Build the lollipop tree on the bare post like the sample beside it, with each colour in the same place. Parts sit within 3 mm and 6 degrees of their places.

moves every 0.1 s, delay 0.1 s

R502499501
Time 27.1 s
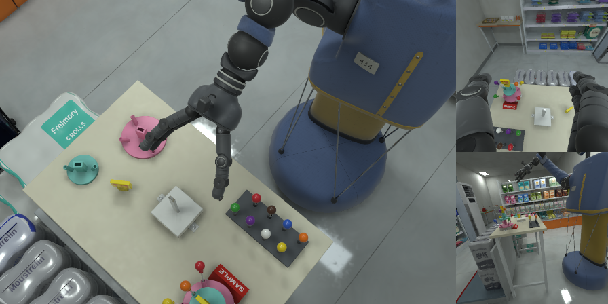C570 R484732329454551427420511558152t500408677i515590678m485590678e465662477

B496501494
B484502480
B470504464
R505494507 B460507450
B454508442
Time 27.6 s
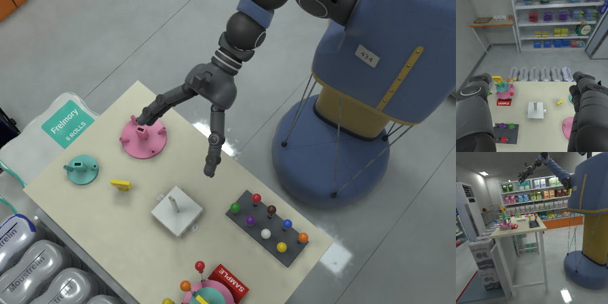C570 R479732348448551431425511565152t500408677i515590678m485590678e471662494

B454508443
B460507450
B471505463
B484502480
hold
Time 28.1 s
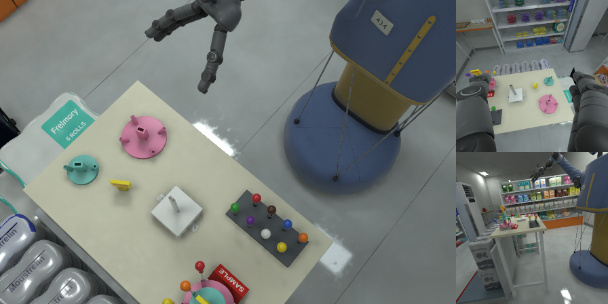C570 R479731394437550441437511577152t500408677i515590678m485590678e497662541

hold
hold
hold
hold
R502500501499502498500t500506500i500494500m500494500
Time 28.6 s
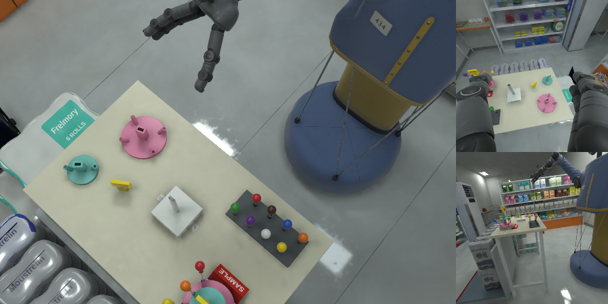C570 R478732393437551442437511577152t500408677i515590678m485590678e498662541

R498504499499505496500t500512500i500488500m500488500
R495508499498508493500t500511500i500489500m500489500
R494510500497510490500t500510499i500490499m500490499
R493511501496512488500t500507499i500489499m500489499
R493511501496512488500t500506500i500489500m500489500
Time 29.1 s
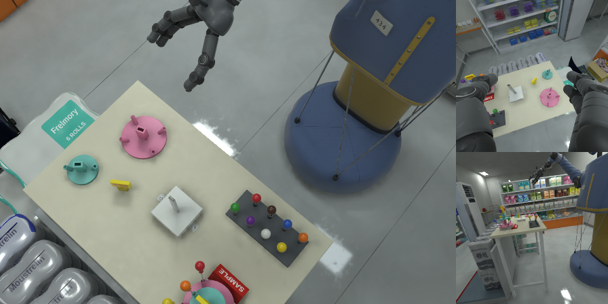C570 R474737393437559449453523585128t500423677i515574678m485574678e498659535

R493511501496512487500t500506500i500488500m500488500
R491511501496512486500t500507500i500487500m500487500
R491512501496511486500t500508500i500488500m500488500
R491511502496510486500t500508500i500488500m500488500e485516503
R491511502495509486500t500508500i500488500m500488500
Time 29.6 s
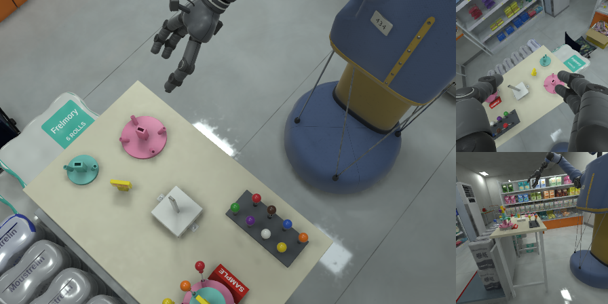C570 R469744394443570457478537590102t500433677i515557678m485557678e496660532

R491511502495508485500t500509500i500488500m500488500
R491511502495507484500t500509500i500488500m500488500
R491511502494506484500t500510500i500488500m500488500
R490511502494505484500t500510500i500488500m500488500
R489511502494504483500t500511500i500488500m500488500
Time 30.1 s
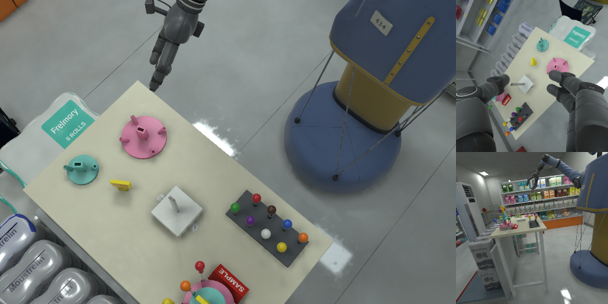C570 R463752395462582457507549587068t500447677i515538678m485538678e486674539

R490512502494503483500t500512500i500489500m500489500
R489512502495502483500t500512500i500495500m500495500
R489512502495501483500t500512500i500496500m500496500e481540517
R489513502495500482500t500512500e482541517
R488514503495499482500t500503499i500497499m500497499
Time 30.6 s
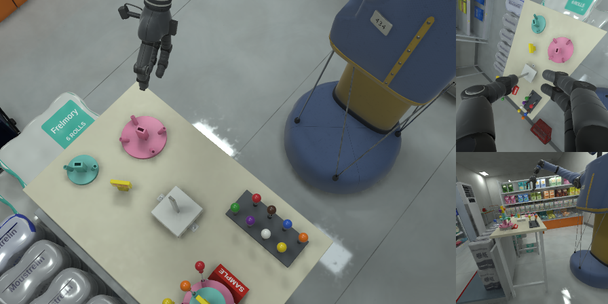C570 R457759395486586451525551582043t500463677i515529678m485529678e478689546

R488514503495498483500t500511497i500489498m500489498
R488515502496497483500t500502500i500499500m500499500
R487516502497496482500t500513497i500493498m500493498
R486518502497496482500t500500501i500505501m500505501
R485520502498495483500t500499501
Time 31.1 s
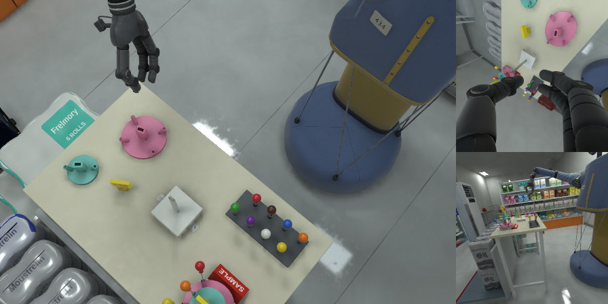C570 R450768396518582445538546580025t500475675i515522677m485522677e472704549

R484522502500493483500
R484524501501492484500
R483528501503492485500
R481533502506492486500
R479539501509492489500e485492440
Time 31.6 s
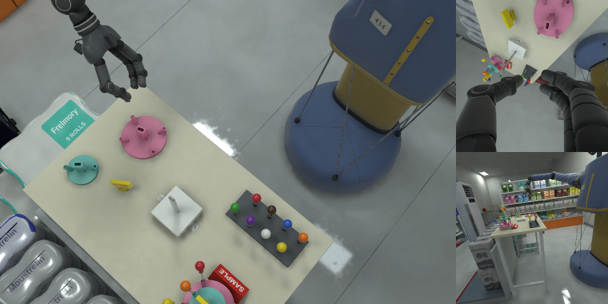C570 R440784398552572454538528588033t500472676i515527678m485527678e464706532

R478544501511493492500
R480547501512496496500
R482545501512499501500
R485541502512501504500
R487536502511502505500
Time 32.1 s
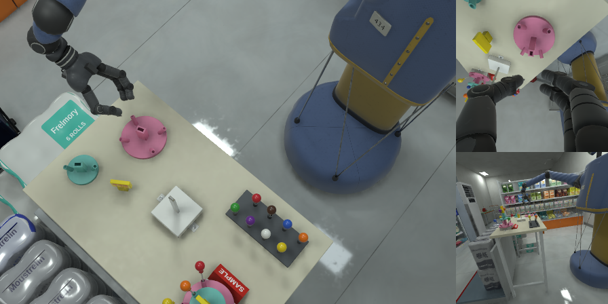C570 R429807399560575472534508594033t500472676i515527678m485527678e460703506

R491525502507502504500
R496515501504501503500
R499506501502501503500
hold
hold
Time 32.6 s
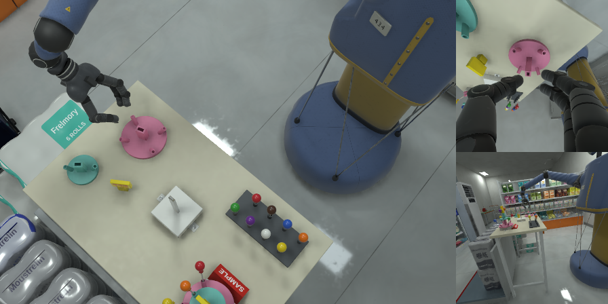C570 R425818399555581479536501593033t500472676i515527678m485527678e459704495

hold
hold
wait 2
R503497501
R503496502
R502497501
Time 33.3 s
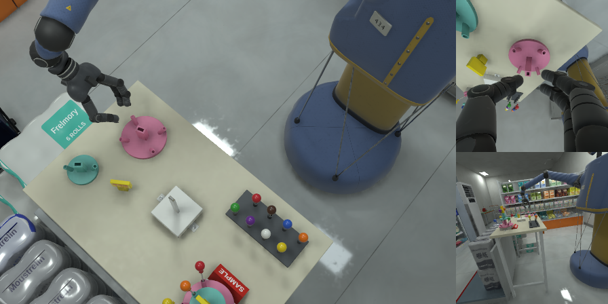C570 R425818400555581478536501593033t500472676i515527678m485527678e460703496

hold
hold
R504502497
R506506493501500499500
R509513487
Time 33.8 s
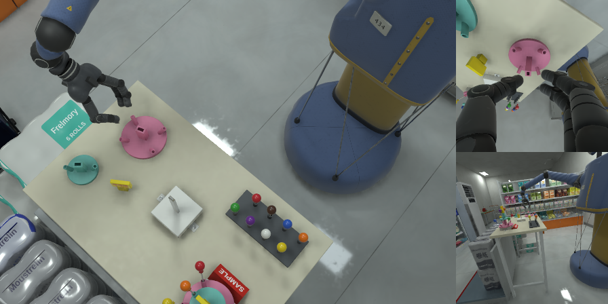C570 R426819399555581479536500593033t500472676i515527678m485527678e459704496

R512518483500500499500e492520487
R515520486e491523493
R516520491
R516519494
R515517495
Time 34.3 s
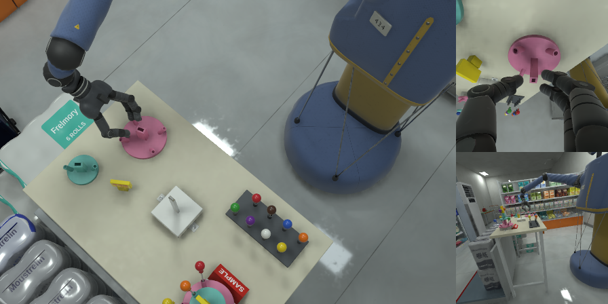C570 R433831392556580479536499593033t500472676i515527678m485527678e456713493

R513514496500500500500
R509509497
R505504499
hold
hold
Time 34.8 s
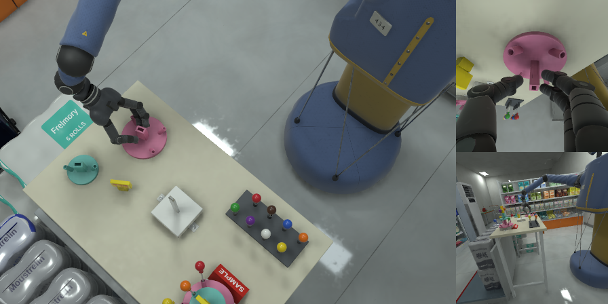C570 R437836390556580480535499593033t500472676i515527678m485527678e455715493

hold
Rt500504500i500496500m500496500
hold
Rt500505500i500495500m500495500
Rt500504500i500495500m500495500
Rt500504500i500496500
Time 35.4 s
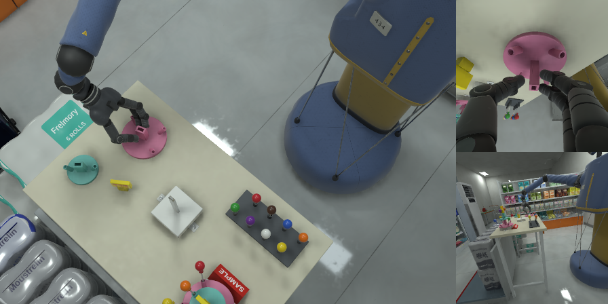C570 R437836390556580479536499593024t500476676i515523678m485523678e455716494

Rt500504500i500495500m500495500
Rt500504500i500495500m500495500
Rt500504500i500495500m500495500
Rt500504499i500497499m500497499
Rt500515493i500489495m500489495
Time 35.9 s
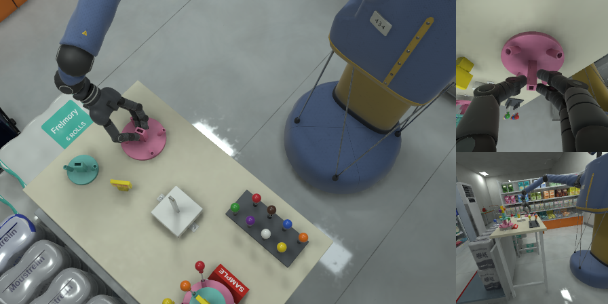C570 R437836390556580479536499593015t500480677i515518678m485518679e455715494

Rt500525487i500481491m500481491
Rt500528485i500479490m500479490
R502497500i500479491m500479491
R502493500t500527487
R502486499t500526487
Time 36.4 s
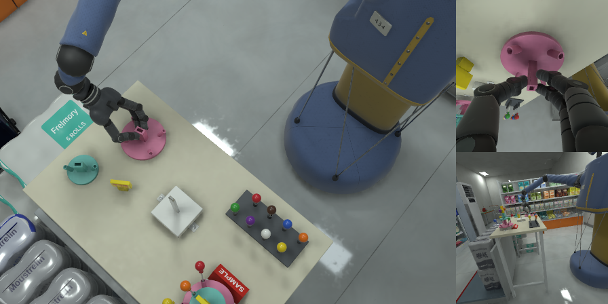C570 R437835390556580480536499593012t500483675i515517677m485517677e455715494

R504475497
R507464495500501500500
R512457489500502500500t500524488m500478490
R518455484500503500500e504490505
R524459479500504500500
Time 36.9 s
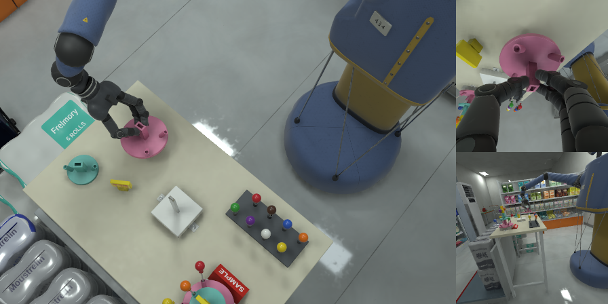C570 R441819387555580478538499593009t500484674i515515677m485517678e458708496

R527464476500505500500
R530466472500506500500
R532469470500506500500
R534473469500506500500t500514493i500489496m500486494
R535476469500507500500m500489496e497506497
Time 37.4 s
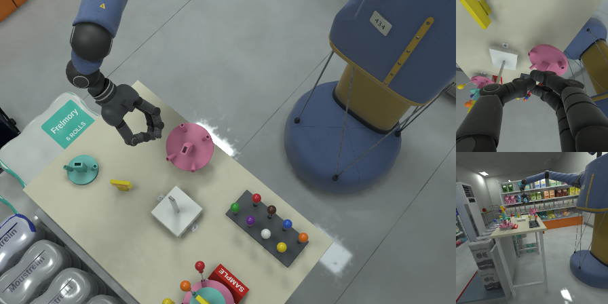C570 R456801372552581473547499588000t500496670i515505673m485505673e459704499

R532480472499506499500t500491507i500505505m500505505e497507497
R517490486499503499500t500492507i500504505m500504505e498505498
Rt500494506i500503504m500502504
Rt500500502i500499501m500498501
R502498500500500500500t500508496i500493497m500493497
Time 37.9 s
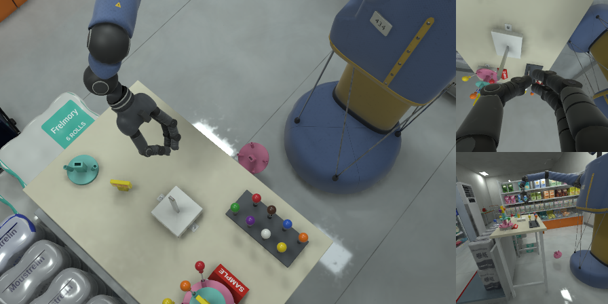C570 R466795363550581469553499585000t500489677i515509678m485509678e459705498

Rt500520490i500484493m500485493
Rt500527484i500478489m500478489
Rt500522487i500482491m500482491
R501499501t500516491i500488494m500488494
Rt500509495i500493497m500493497
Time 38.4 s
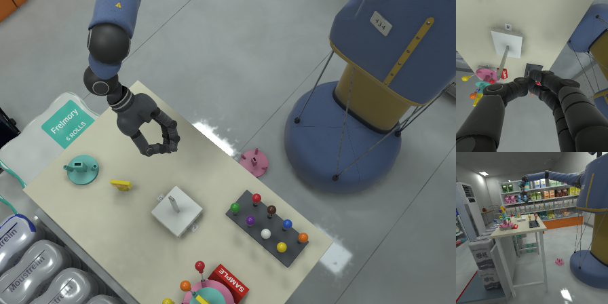C570 R466795363550581470553499585000t500495674i515504676m485503676e459705498

Rt500503498i500498499m500498499
R502498501t500501499i500500499m500500499
R503499507500501501500t500493500i500507501m500507501
R504500516500502501500t500482502i500518502m500518502
R505501528501504501500t500477502i500520502m500520502
R505502539501506501500i500518501m500518501
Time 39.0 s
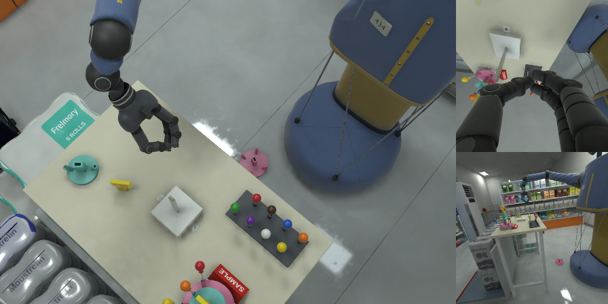C570 R467795368549581468555499584008t500484675i515514678m485514678e459706507

R506503547501507501500e502516552
R507504552501507501500i500505500m500505500e504521556
R508504553502507501500e506522557
R508504553502508501500e509524556
R508506551502508501500t500501500i500499500m500499500e511528554
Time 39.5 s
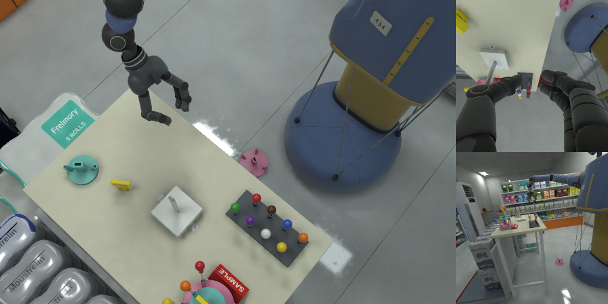C570 R469798392543583464565500576035t500470676i515528678m485528678e461714532

R509509551502507501500e512534552
R509512551502507501500
R509516550502507500500
R510520548502507500500
R510525546502507501500
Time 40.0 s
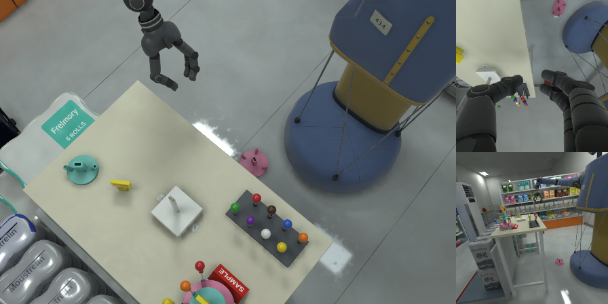C570 R472804420536584459576500565033t500471676i515527678m485527678e468734563

R510529543501506501500
R511533540501506500500
R512536536501506500500
R512540533501506500500e529555528
R511544529501505500500e530550524
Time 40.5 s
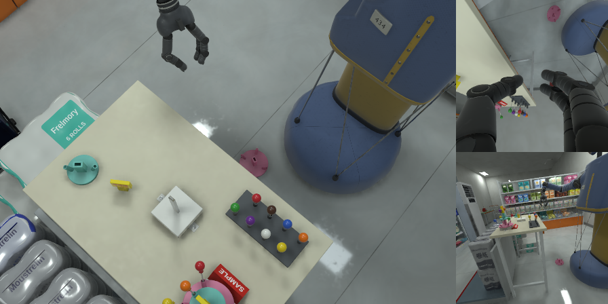C570 R477821443529584455584500555033t500471676i515527678m485527678e481768584

R511545524501504500500e531546522
R512546520500504500500e532541520
R512549517500504500500e532536519
R510549513499503500500e530531516
R510549510499503500500e529528514
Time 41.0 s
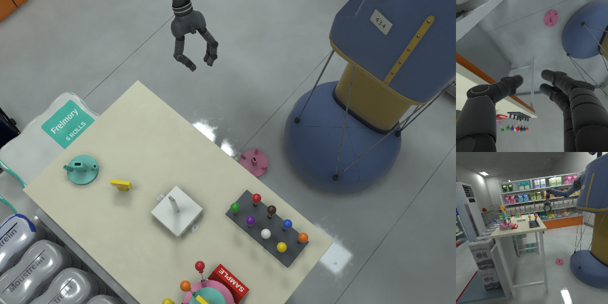C570 R483850456526583451589500547033t500471676i515527678m485527678e501795598

R511550508499503500500e526524511
R511550506499503500500
R510550504499502500500
R509549502499502500500
R509544501499502500500
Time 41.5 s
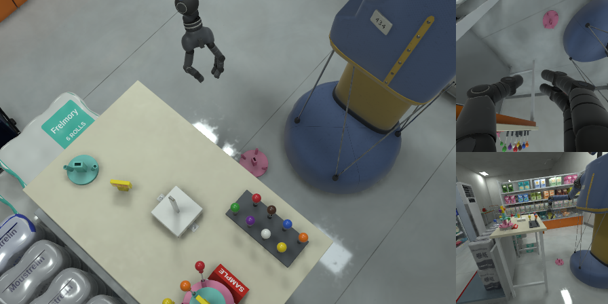C570 R488879459525582448590500543033t500471676i515527678m485527678e512807602

R507536500
R506525500499501500500
R504514500
hold
R501499500
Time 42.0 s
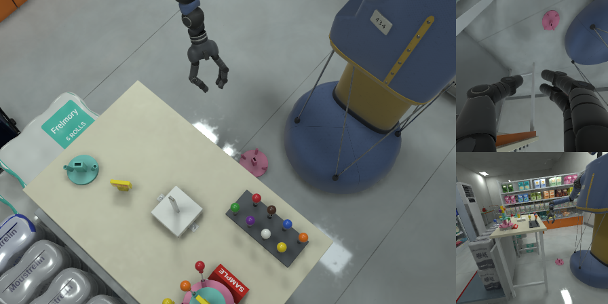C570 R491894459524581446591500541033t500471676i515527678m485527678e516813602

hold
hold
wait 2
R500498499
hold
hold
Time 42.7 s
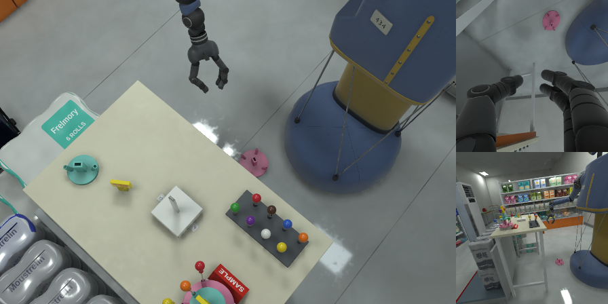C570 R491894459524581447591500541033t500471676i515527678m485527678e516813602

R503505499
R505512499
R509524498
R513535497
R516544497
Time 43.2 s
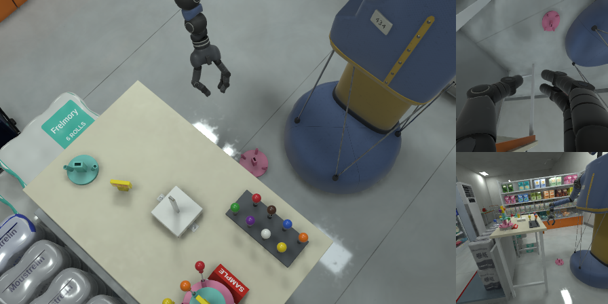C570 R494905458524581447591499541033t500471676i515527678m485527678e518817601

R517548497
R518550497
R517550496
R517549496
R518550496e521532489
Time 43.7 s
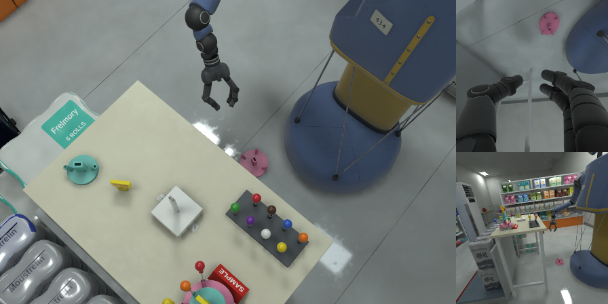C570 R503933456525581446591500541033t500471676i515527678m485527678e526832596

R518550496e522532488
R519550496e521530487
R517549496e520528486
R517549497e520528485
R517549496e519527484
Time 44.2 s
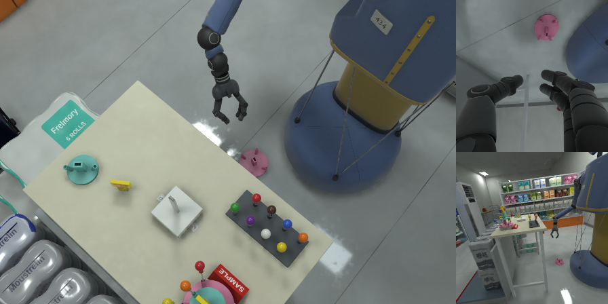C570 R512961453524581446591500541033t500471676i515527678m485527678e537849589

R518550497e518526483
R517549496e517525482
R517549496e517525480
R518550496e516525479
R517550496e515524478
